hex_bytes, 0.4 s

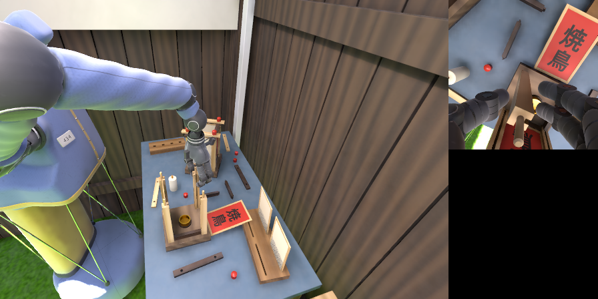R -78 627 652, 0 100 3, 65 2 -76, 36, tips 0 -30 177, 15 29 178, -15 28 178. Base. Camera 1626, 3 60 80, 100 -5 0

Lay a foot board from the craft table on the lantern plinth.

8107F26DF800800800C34800800800800800800800800800800800800
